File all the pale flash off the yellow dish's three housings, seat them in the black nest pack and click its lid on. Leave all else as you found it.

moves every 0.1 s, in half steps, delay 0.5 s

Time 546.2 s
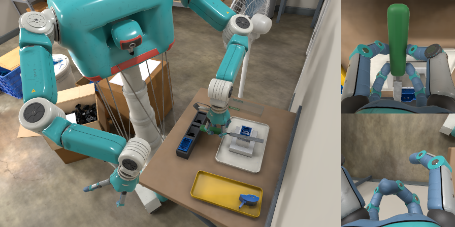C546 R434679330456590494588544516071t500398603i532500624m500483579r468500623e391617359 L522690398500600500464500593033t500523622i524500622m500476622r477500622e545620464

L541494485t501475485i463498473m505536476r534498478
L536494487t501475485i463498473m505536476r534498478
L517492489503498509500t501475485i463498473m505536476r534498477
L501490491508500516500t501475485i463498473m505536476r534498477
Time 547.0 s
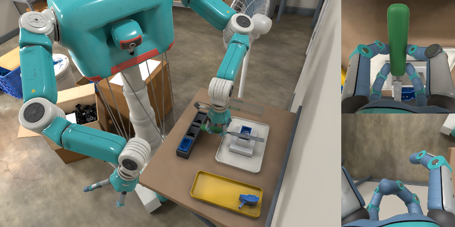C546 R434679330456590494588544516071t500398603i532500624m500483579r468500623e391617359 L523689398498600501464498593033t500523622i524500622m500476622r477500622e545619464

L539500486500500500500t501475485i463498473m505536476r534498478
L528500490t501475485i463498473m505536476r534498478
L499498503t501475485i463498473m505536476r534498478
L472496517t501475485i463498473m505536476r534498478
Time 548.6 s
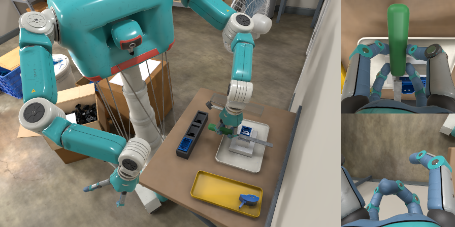C546 R434679330456590494588544516071t500398603i532500624m500483579r468500623e391617359 L530687394487599505464490593033t500523622i524500622m500476622r477500622e544616461

L539500486500500500500t501475485i463498473m505536476r534498478
L533500490t501475485i463498473m505536476r534498478
L503498509t501475485i463498473m505536476r534498478
L477494525501498502500t501475485i463498473m505536476r534498478
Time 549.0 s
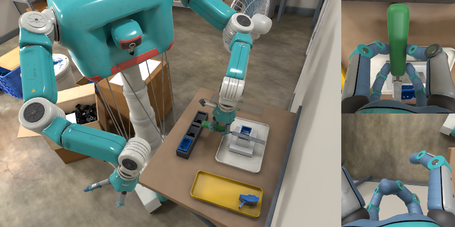C546 R434679330456590494588544516071t500398603i532500624m500483579r468500623e391616359 L524686397487599506465490593033t500523622i524500622m500476622r477500622e545618463

L466494534t501475485i463498473m505536476r534498478
L466494529t501475485i463498473m505536476r534498478
L480496516t501475485i463498473m505536476r534498478
Lt501475485i463498473m505536476r534498478
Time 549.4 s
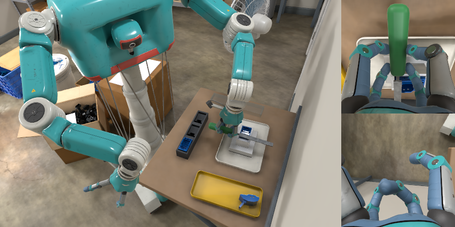C546 R434679330456590494588544516071t500398603i532500624m500483579r468500623e391616359 L530686395487599505465490593033t500523622i524500622m500476622r477500622e545617462

L499498503501500502500t501475485i463498473m505536476r534498478
Lt501475485i463498473m505536476r534498478
Lt501475485i463498473m505536476r534498478
Lt501475485i463498473m505536476r534498478
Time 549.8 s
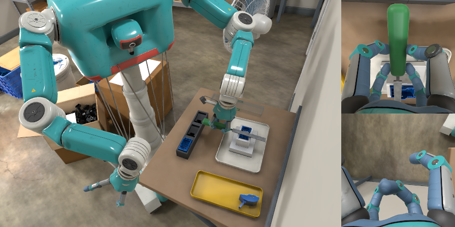C546 R434679330456590494588544516071t500398603i532500624m500483579r468500623e391616359 L524686401487599506464490593033t500523622i524500622m500476622r477500622e547618466

Lt501475485i463498473m505536476r534498478
Lt501475485i463498473m505536476r534498478
R503496503 L498490501t501475485i463498473m505536476r534498478
R514494503499498503500 L498478501t501475485i463498473m505536476r534498478
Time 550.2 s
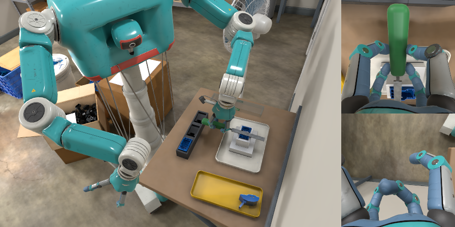C546 R434679330456590494588544516071t500398603i532500624m500483579r468500623e391616359 L524686401487599506465490593033t500523622i524500622m500476622r477500622e548618466

R522492503497498503500 L493462498499500498500t501475485i463498473m505536476r534498477
R522492503497498503500 L475452496496502495500t501475485i463498473m505536476r534498477
R516494503497498503500 L454456491494504489500t501475485i463498473m505536476r534498477
R507494502 L440474488493504486500t501475485i463498473m505536476r534498477
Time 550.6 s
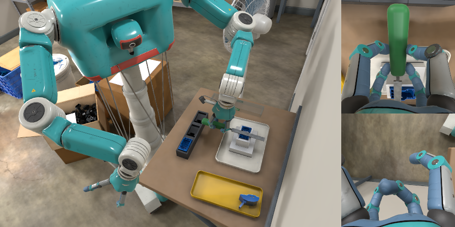C546 R434679330456590494588544516071t500398603i532500624m500483579r468500623e391616359 L524685401487599506465490593033t500523622i524500622m500476622r477500622e548618466

L442492487493504488500t501475485i463498473m505536476r534498477
L456502491494504489500t501475485i463498473m505536476r534498477
L475504496t501475485i463498473m505536476r534498477
L489500498t501475485i463498473m505536476r534498477
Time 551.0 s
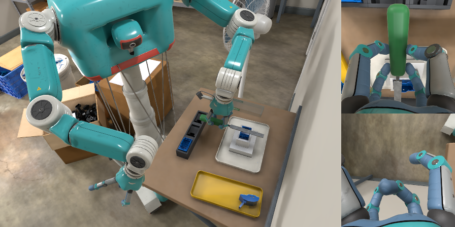C546 R439678330454588491587547516071t500398603i532500624m500483579r468500623e397615360 L519677400491600504465493594033t500523622i524500622m500476622r477500622e548614464

Lt501475485i463498473m505536476r534498477
Lt501475485i463498473m505536476r534498477
Lt501475485i463498473m505536476r534498477
L499496503499500498500t501475485i463498473m505536476r534498477 B500500502
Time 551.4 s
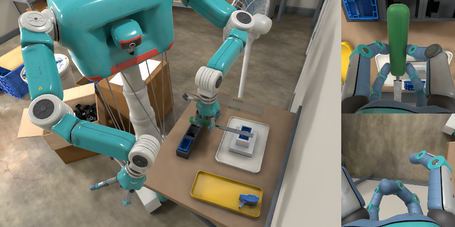C546 R439678330454588491587547516071t500398603i532500624m500483579r468500623e397615360 L510678397499600500468499595033t500523622i524500622m500476622r477500622e544614460

Lt501475485i463498473m505536476r534498477 B500500508
Lt501475485i463498473m505536476r534498477 B499500518
Lt501475485i463498473m505536476r534498477 B499500529
R499496504 L499496504t501475485i463498473m505536476r534498477 B498501538
L501498504t501475485i463498473m505536476r534498477 B498503545
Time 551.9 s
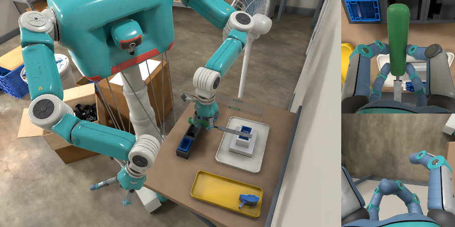C546 R439678330454588491587547516071t500398603i532500624m500483579r468500623e397615360 L510678397499600500468499595033t500523622i524500622m500476622r477500622e544614459

R501498502 Lt501475485i463498473m505536476r534498477 B498504554
R503498501 L501498502t501475485i463498473m505536476r534498477 B498506561
Lt501475485i463498473m505536476r534498477 B497508568
R503498501500498500500 Lt501475485i463498473m505536476r534498477 B497510573
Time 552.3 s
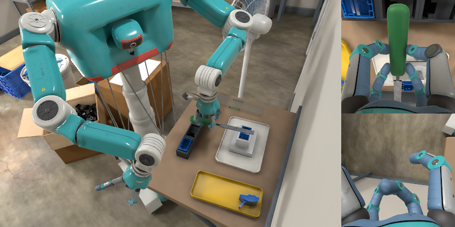C546 R446678331455588488586547521071t500398603i532500624m500483579r468500623e404615358 L513677402499600500462500593033t500523622i524500622m500476622r477500622e544614468

Lt501475485i463498473m505536476r534498477 B497512576
Lt501475485i463498473m505536476r534498477 B496515579
L503498501t501475485i463498473m505536476r534498477 B495518579
Lt501475485i463498473m505536476r534498477 B494521580
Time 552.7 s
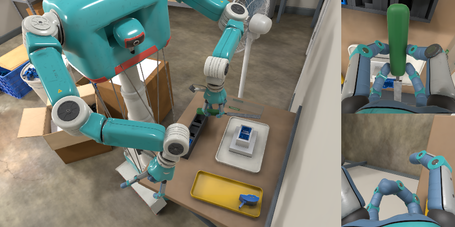C546 R468678336457588481581547535071t500398603i532500624m500483579r468500623e423615356 L522678417499600500448500585033t500522622i524500622m500476622r477500622e542614488

Lt501475485i463498473m505536476r534498477 B494524578
Lt501475485i463498473m505536476r534498477 B495527579
Lt501475485i463498473m505536476r534498477 B496530580
Lt501475485i463498473m505536476r534498477 B497533574
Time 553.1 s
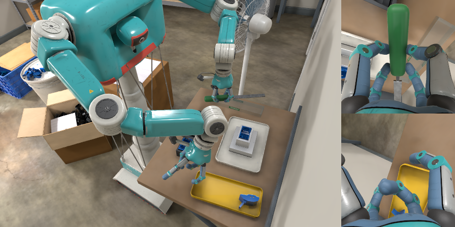C546 R497678347462588472571547553071t500398603i532500624m500483579r468500623e449615357 L531678438499600500430500571033t500522622i524500622m500476622r477500622e534614513

Lt501475485i463498473m505536476r534498477 B498535567
Lt501475485i463498473m505536476r534498477 B500538566
Lt501475485i463498473m505536476r534498477 B502540561
Lt501475485i463498473m505536476r534498477 B503542546
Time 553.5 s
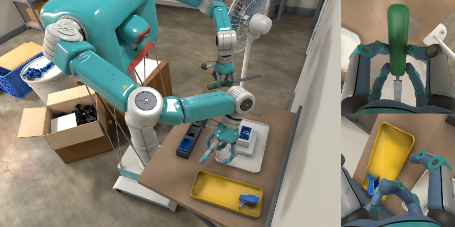C546 R522678365470588464557547568071t500398603i532500624m500483579r468500623e473615364 L534678462500600500415500553033t500522622i524500622m500476622r477500622e520614535

Lt501475485i463498473m505536476r534498477 B504544528
R495498493 Lt501475485i463498473m505536476r534498477 B504545518
Lt501475485i463498473m505536476r534498477 B504547505
R496496499500502500500 L497496499t501475485i463498473m505536476r534498477
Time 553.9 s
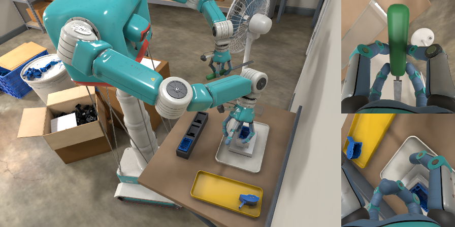C546 R536678381476588459545547576071t500398603i532500624m500483579r468500623e486615370 L533677479500600499408500539033t500522622i524500622m500476622r477500622e509614546

Lt501475485i463498473m505536476r534498477
Lt501475485i463498473m505536476r534497477
Lt501475485i463498473m505536476r534497477
Lt501475485i463498473m505536476r534497477
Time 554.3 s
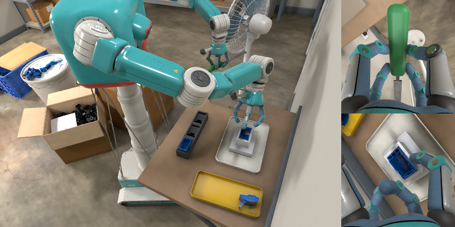C546 R548678395482588457535547581071t500398603i532500624m500483579r468500623e499615378 L532678492500600499404500527033t500522622i524500622m500476622r477500622e500614556

Lt501475485i463498473m505536476r534497477
Lt501475485i463498473m505536476r534497477
Lt501475485i463498473m505536476r534497477
Lt501475485i463498473m505536476r534497477
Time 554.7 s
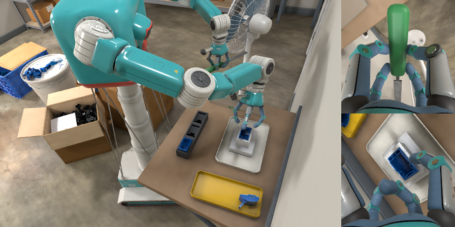C546 R547678395481588457536547581071t500398603i532500624m500483579r468500623e498615377 L532678491500600499404500527033t500522622i524500622m500476622r477500622e500614555

Lt501475485i463498473m505536476r534497477
R497498499 Lt501475485i463498473m505536476r534497477 B500500500
R499508498 Lt501475485i463498473m505536476r534497477
R496516501 Lt501475485i463498473m505536476r534497477
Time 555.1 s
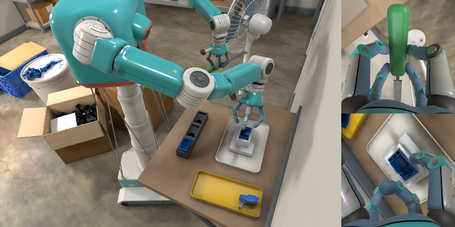C546 R547678395481588457536547581071t500398603i532500624m500483579r468500623e498615377 L532678491500600499404500527033t500522622i524500622m500476622r477500622e500614555

R493520488 L496496495t501475485i463498473m505536476r534497477
R495522487 L500496494500502500500t501475485i463498473m505536476r534497477
R497522491 Lt501475485i463498473m505536476r534497477
R497520499 L497496503500500500500t501475485i463498473m505536476r534497477
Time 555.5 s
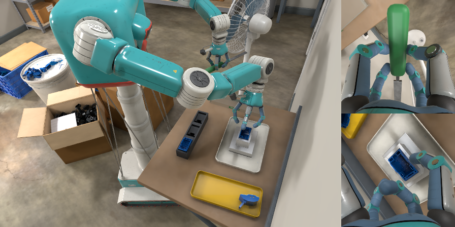C546 R547678394481588457536547580071t500398603i532500624m500483579r468500623e498615377 L532678491500600499404500527033t500522622i524500622m500476622r477500622e500614555

R501518502 L498498505500498500500t501475485i463498473m505536476r534497477
R503516501 L499498503t501475485i463498473m505536476r534497477
R500510500 Lt501475485i463498473m505536476r534497477
R497502499 Lt501475485i463498473m505536476r534497477
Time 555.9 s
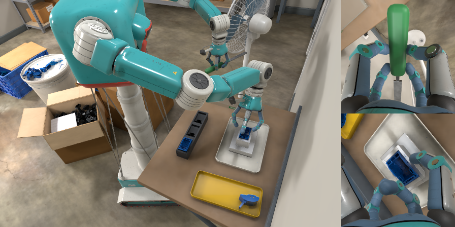C546 R546683392481588457536547581071t500398603i532500624m500483579r468500623e497618378 L532678490500600499404500528033t500522622i524500622m500476622r477500622e500614554

Lt501475485i463498473m505536476r534497477
Lt501475485i463498473m505536476r534497477
Ri490500500r509500501 Lt501475485i463498473m505536476r534497477
Ri491500501r508500502 Lt501475485i463498473m505536476r534497477
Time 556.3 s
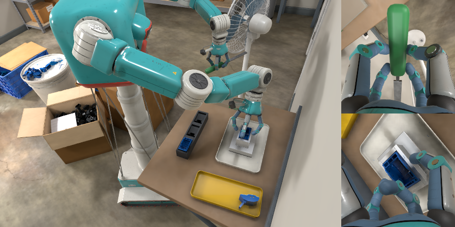C546 R547687393481588457536547581071t500398603i532500624m500483579r468500623e497619380 L532678491500600499404500527033t500522622i524500622m500476622r477500622e500614555

Ri491500501r508500501 Lt501475485i463498473m505536476r534497477
Ri490500499r510500499 Lt501475485i463498473m505536476r534497477
Rr509500498 Lt501475485i463498473m505536476r534497477
Ri491500498r512500497 L498496501t501475485i463498473m505536476r534497477
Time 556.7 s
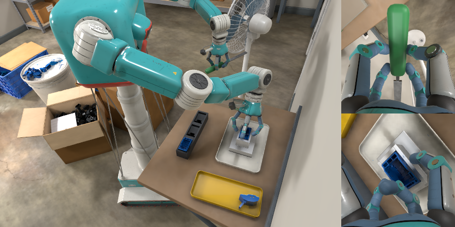C546 R547688392481588457536547581071t500398603i532500624m500483579r468500623e497619380 L532678491500600499404500527033t500522622i524500622m500476622r477500622e500614555

Ri490500497 Lt501475485i463498473m505536476r534497477
Ri489500497 Lt501475485i463498473m505536476r534497477
Lt501475485i463498473m505536476r534497477
Lt501475485i463498473m505536476r534497477
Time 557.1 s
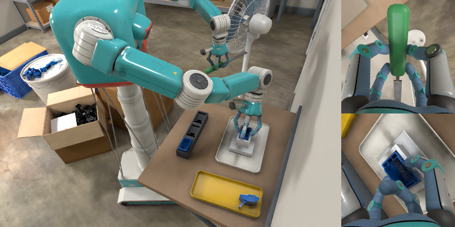C546 R547688392481588457536547581071t500398603i523500625m500483579r476500625e497619380 L532678491500600499404500527033t500522622i524500622m500476622r477500622e500614555

Lt501475485i463498473m505536476r534497477
Lt501475485i463498473m505536476r534497477
Lt501475485i463498473m505536476r534497477
Lt501475485i463498473m505536476r534497477
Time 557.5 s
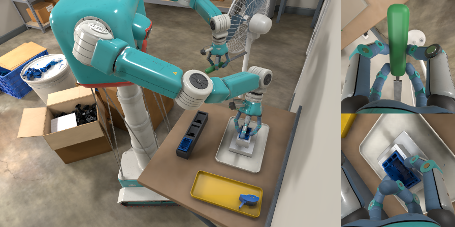C546 R547688392481588457536547581071t500398603i522500625m500483579r477500625e497619380 L532678491500600499404500527033t500522622i524500622m500476622r477500622e500614555

R497494499 Lt501475485i463498473m505536476r534497477
R497490499 Lt501475485i463498473m505536476r534497477
R497484499 Lt501475485i463498473m505536476r534497477
R497476499 Lt501475485i463498473m505536476r534497477
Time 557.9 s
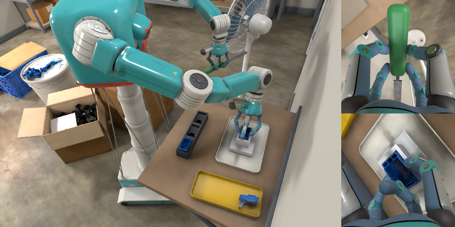C546 R547688392481588457536547581071t500398603i522500625m500483579r477500625e497619380 L532678491500600499404500527033t500522622i524500622m500476622r477500622e500614555

R497462497 Lt501475485i463498473m505536476r534497477
R493450498502498499500 Lt501475485i463498473m505536476r534497477
R482436504504490501500 Lt501475485i463498473m505536476r534497477
R469430514508482504500 Lt501475485i463498473m505536476r534497477
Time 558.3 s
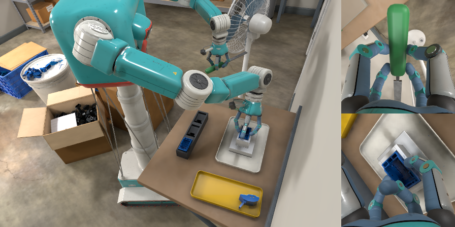C546 R547687392481588457536547581071t500398603i522500625m500483579r476500625e497619379 L532678491500600499404500527033t500522622i524500622m500476622r477500622e500614555

R444428527515466507500e495456440 Lt501475485i463498473m505536476r534497477
R421432540521454511500e494432432 Lt501475485i463498473m505536476r534497477
R408436545524446514500e494420438 Lt501475485i463498473m505536476r534497477
R406438545526440514500e490436450 Lt501475485i463498473m505536476r534497477
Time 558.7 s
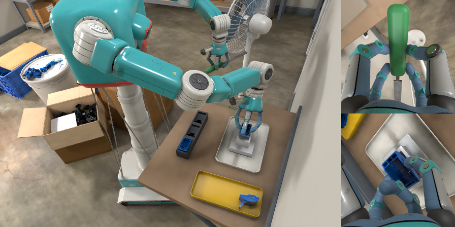C546 R546679392482589458535546582071t500398603i522500625m500483579r477500625e497615373 L532678491500600499404500527033t500522622i524500622m500476622r477500622e500614555

R410444544526438514500e486460461 Lt501475485i463498473m505536476r534497477
R415450542526436512500e483476466 Lt501475485i463498473m505536476r534497477
R422456537524434508500e483486470 Lt501475485i463498473m505536476r534497477
R427462533525432506500 Lt501475485i463498473m505536476r534497477
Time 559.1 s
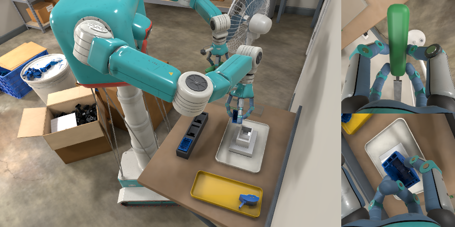C546 R533664399487593464508537593071t500398603i522500625m500483579r477500625e496603360 L532678491499600499404500527033t500522622i524500622m500476622r477500622e500614555

R434472530524432502500 Lt501475485i463498473m505536476r534497477
R442480528522432501500 Lt501475485i463498474m505536476r534497478
R449488523518434498500 Lt501475485i463498474m505536476r534497478
R454492519519432495500 Lt501475485i463498473m505536476r534497477
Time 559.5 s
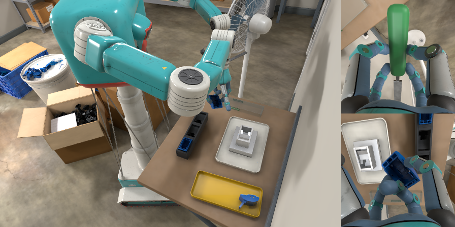C546 R515654408492597477462518591071t500398603i522500625m500483579r477500625e492596352 L532678491499600499404500527033t500522622i524500622m500476622r477500622e501615555

R459500517519432493500 Lt501475485i463498473m505536476r534497477
R466508512517432489500 Lt501475485i463498473m505536476r534497477
R474514510516432486500 Lt501475485i463498474m505536476r534497478
R481522505513432484500 Lt501475485i463498474m505536476r534497478
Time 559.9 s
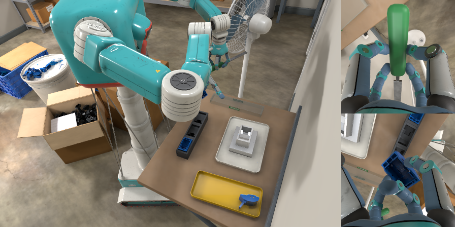C546 R503649414498600490426505567071t500398603i522500625m500483579r477500625e489595348 L532678491500600499404500527033t500522622i524500622m500476622r477500622e501614555

R485530501513432483500 Lt501475485i463498473m505536476r534497477
R493536498512434481500 Lt501475485i463498473m505536476r534497477
R499542496511434479500 Lt501475485i463498473m505536476r534497477
R505550492510434475500 Lt501475485i463498474m505536476r534497478
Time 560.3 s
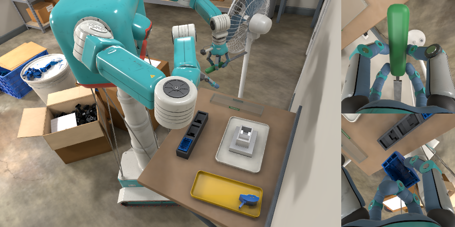C546 R495649418505600505403504524071t500398603i522500625m500483579r477500625e485596343 L532678491500600499404500527033t500522622i524500622m500476622r477500622e500614555

R514560486509434471500 Lt501475485i463498474m505536476r534497478
R520566484508436469500 Lt501475485i463498473m505536476r534497477
R524568483506442470500 Lt501475485i463498473m505536476r534497477
R525564482505448473500 Lt501475485i463498474m505536476r534497478
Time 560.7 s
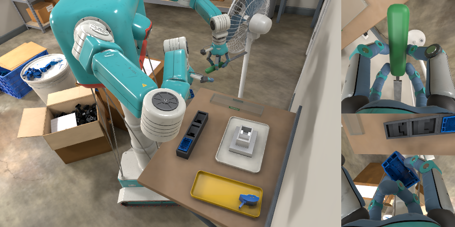C546 R492656419511597519404516475071t500398603i522500625m500483579r477500625e477600337 L532678491500600499404500527033t500522622i524500622m500476622r477500622e500614555

R520550484505460479500e487502494 Lt501475485i463498474m505536476r534497478
R514532491503474486500 Lt501475485i463498474m505536476r534497478
R505512496501488491500 Lt501475485i463498473m505536476r534497477
Lt501475485i463498473m505536476r534497477
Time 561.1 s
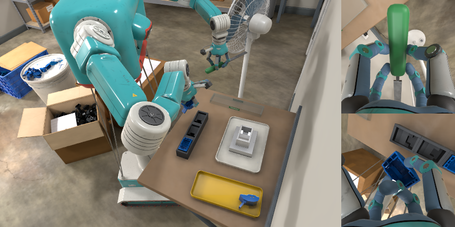C546 R495668417518593533431536436071t500398603i522500625m500483579r477500625e468603331 L532678491500600499404500527033t500522622i524500622m500476622r477500622e500614555

Lt501475485i463498474m505536476r534497478
R498498501500500500500 Lt501475485i463498474m505536476r534497478
Lt501475485i463498474m505536476r534497478
R499498504498500501500 Lt501475485i463498473m505536476r534497477
